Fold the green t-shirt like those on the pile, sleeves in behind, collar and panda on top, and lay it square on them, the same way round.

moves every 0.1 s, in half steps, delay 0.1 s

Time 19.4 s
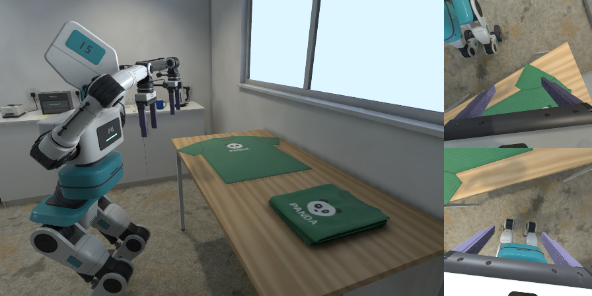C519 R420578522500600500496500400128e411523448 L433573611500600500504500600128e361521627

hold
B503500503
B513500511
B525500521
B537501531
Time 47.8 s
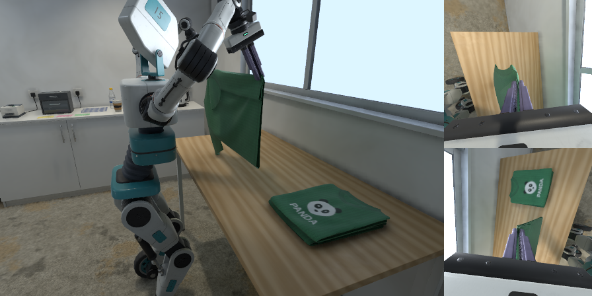C519 R536517489544588516417547469008e485501421 L482517636543589516583454531007e386490637

R535514512 L535514512
R535516512 L533516513
R536516511 L536516514
R531514510 L533514513
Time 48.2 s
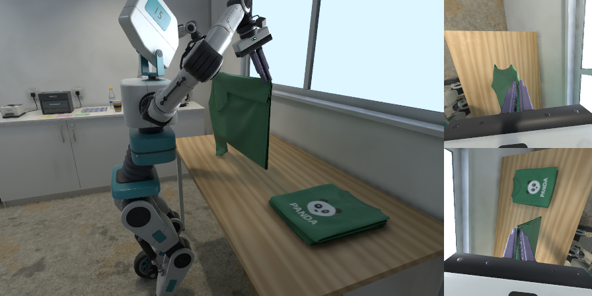C519 R544520492544588516417547469008e488501423 L490520639543589516583454531007e392489638

R520508507 L520508507
hold
hold
hold
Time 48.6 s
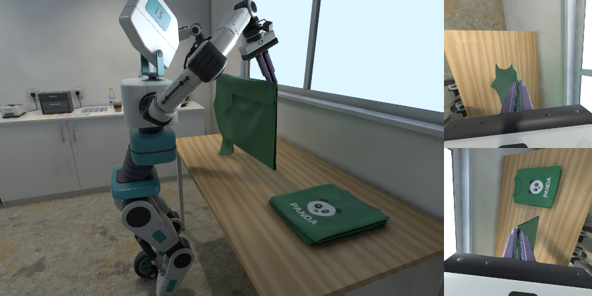C519 R549522494544588516417547469008e490501425 L494522641543589516583454531007e395488638

hold
hold
hold
hold
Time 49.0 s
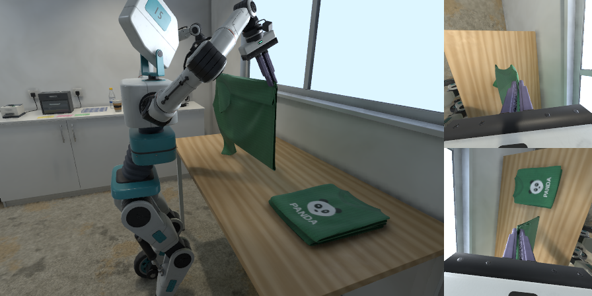C519 R549522493544588516417547469007e490501425 L494522641543589516583454531007e395488638

hold
hold
hold
hold
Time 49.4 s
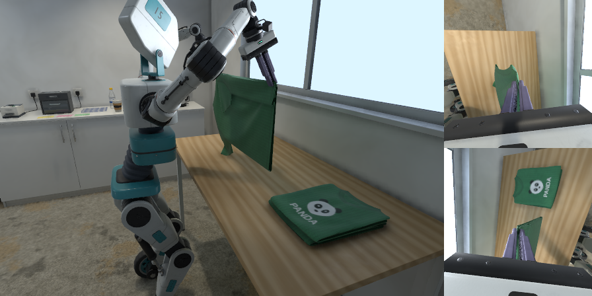C519 R549522493544588516417547469007e490501425 L494522641543589516583454531007e395488638

hold
hold
hold
hold
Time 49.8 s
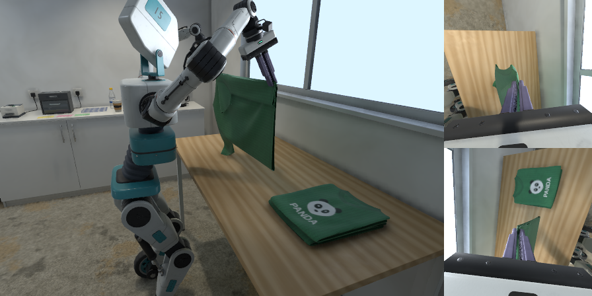C519 R549522493544588516417547469007e490501425 L494522641543589516583454531007e395488638

hold
hold
hold
hold
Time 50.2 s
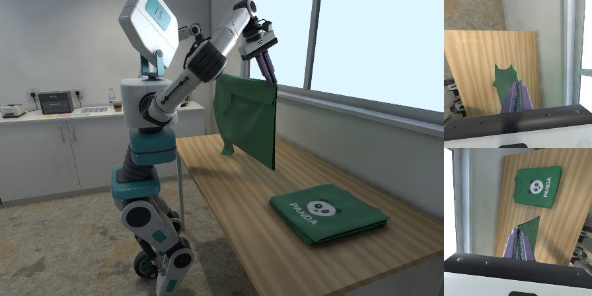C519 R549522493544588516417547469007e490501425 L494522641543589516583454531007e395488638

hold
hold
hold
hold
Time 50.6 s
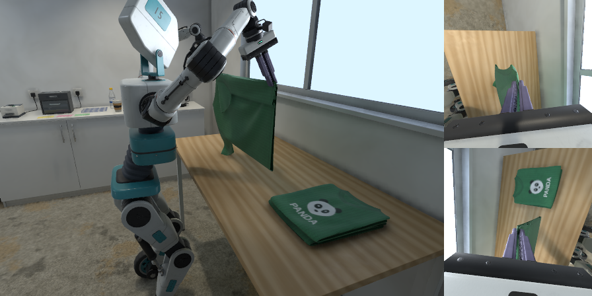C519 R549522493544588516417547469007e490501425 L494522641543589516583454531007e395488638

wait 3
R507508500 L506508503
R514516504 L515516505
R520520507 L518520508
R523522508 L521522509
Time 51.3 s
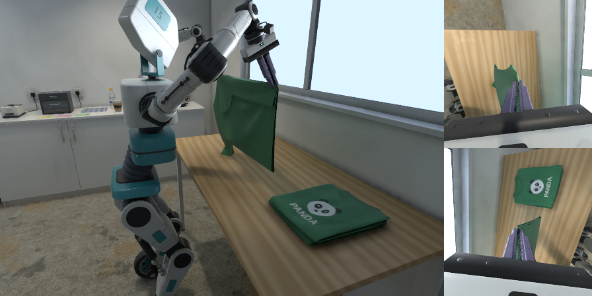C519 R551525494544588516417547469008e491502425 L496525641543589516583454531007e396489638

R523524508 L524524509
R526526508e505502501 L524526509
R527528510 L527528510
R528530509 L527530510
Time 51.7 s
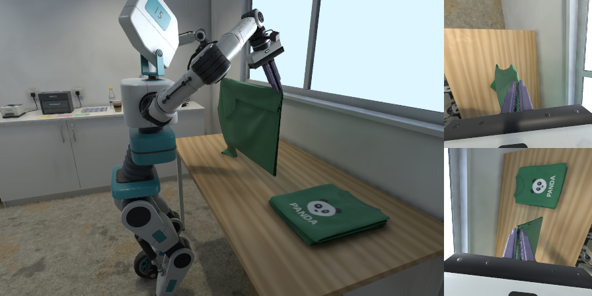C519 R556530496544588516417547469008e493503426 L501530643543589516583454531007e399489639

R531532510 L530532513
R531532510 L532534512
R532534512 L532536512
R535536512 L535536512
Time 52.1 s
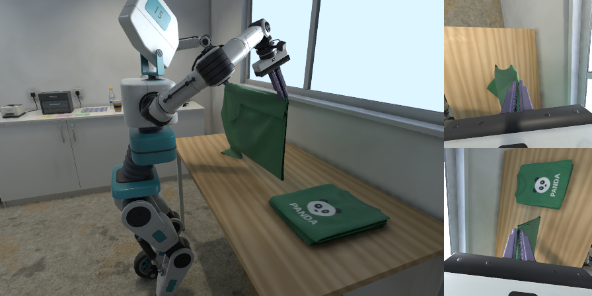C519 R563537499544588516417547469007e496505428 L508538646543589516583454531007e404490640

R536538511 L536536514
R536538511 L536538514e529514506
R536538511 L535538512e530522513
R537538513 L535538512e531522510
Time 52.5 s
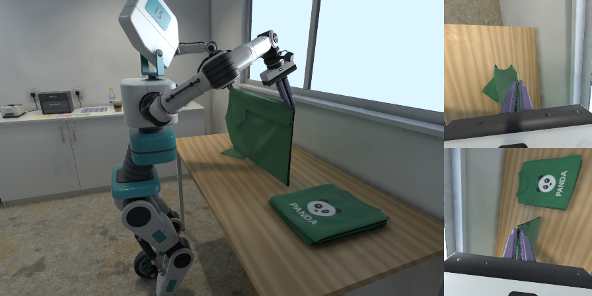C519 R571546502544588516417547469007e500507431 L516546649543589516583454531007e411492641

R536538514 L536538514
R535538512 L536538514
R535536510 L536536514e532520507
R534536511 L535536512e531526510
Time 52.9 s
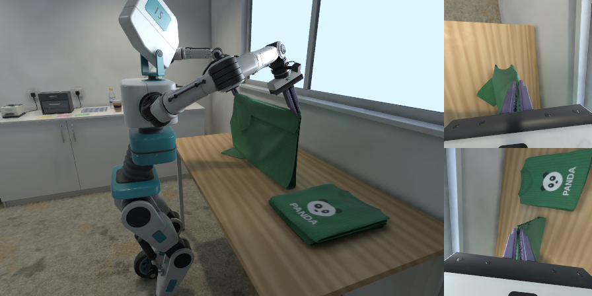C519 R578554505544589516417546469007e504510435 L524555652543589516583454531007e419496642

R534534511 L532536512e529524506
R534534511 L532534512502500499495
R531532510 L532532512
R529530511e513506518 L529530511
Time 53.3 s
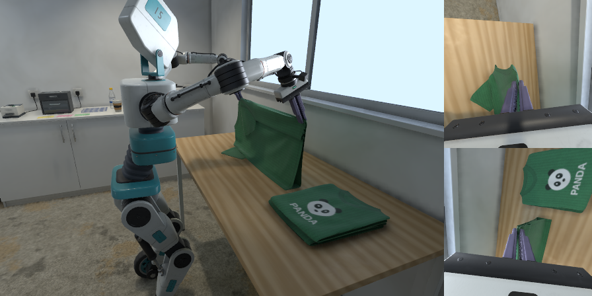C519 R586562507544588516417547469007e507512439 L531562655543589516583454531007e426501644

R528528512e510504517 L527528510
R526528508 L525526511
R525526507 L523526508
R522522506 L520522507
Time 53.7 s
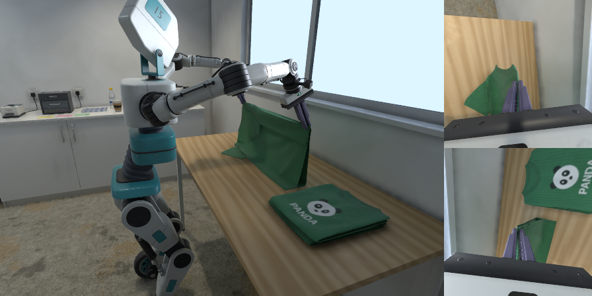C519 R592569509544589516417547469007e510514444 L537569657543589516583454531005e432504643

R519518505 L518520508
R515516505 L516516507
R509508504 L509510504
R503502501
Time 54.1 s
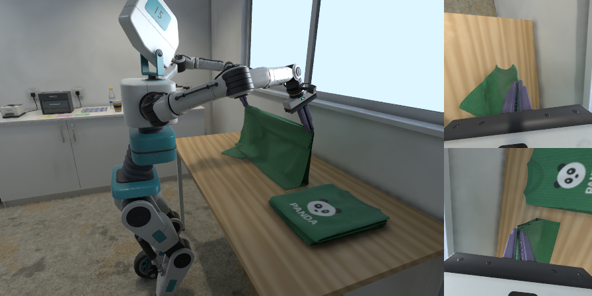C519 R595573511544588516417547469007e512516447 L541573658543589516583454531005e436507642

L500498500
hold
hold
hold
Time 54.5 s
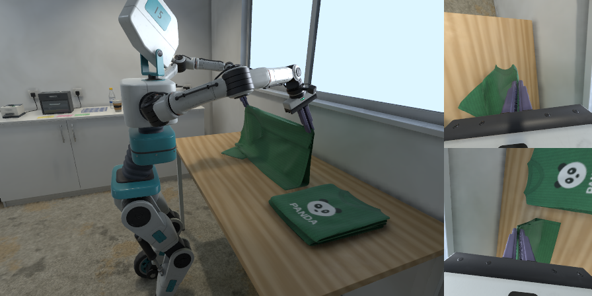C519 R596573511544588516417547469007e513516447 L541573658543589516583454531005e437507642

hold
hold
hold
hold
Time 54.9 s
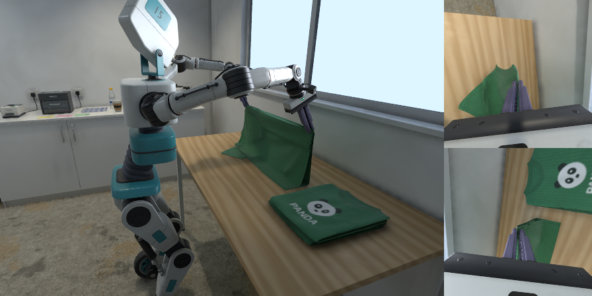C519 R596573511544588516417547469007e513516447 L541573658543589516583454531005e437507642

R494508497 L492506498
R485516495 L484514496
R479520491 L478520494
R476520491 L475522493
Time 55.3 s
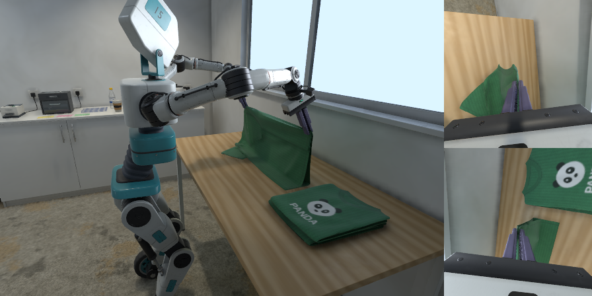C519 R593575510544588516417547469007e512517445 L539575657543589516583454531005e435507643

R473524490 L473524490
R471526489 L471526489
R470530487 L469530490
R468532488 L466532489
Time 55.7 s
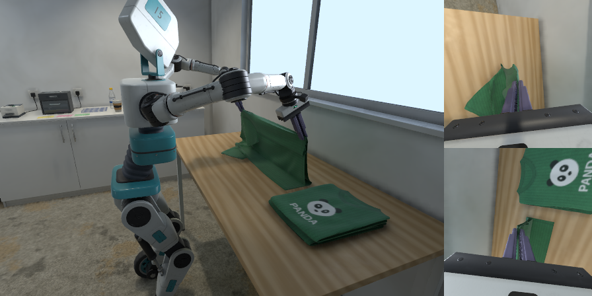C519 R587581508544588516417547469007e510518440 L533581655544588516583453531005e430507646

R465534488 L464532489
R463534487 L464532486
R463534487 L463534487
R463534487500500500500e485506474 L463536487
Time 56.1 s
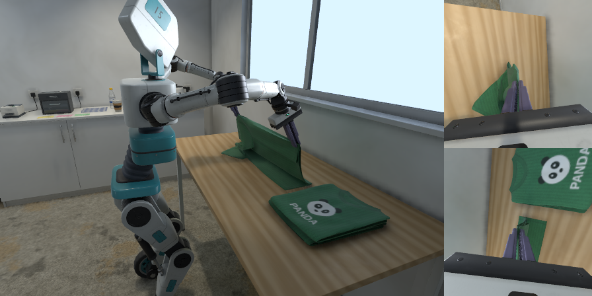C519 R579589505544588516417547469007e507521432 L524589652544588516583453531005e423507649

R463536487 L463536487
R464534486 L463534487
R464534486 L465532488
R467532487 L466532489
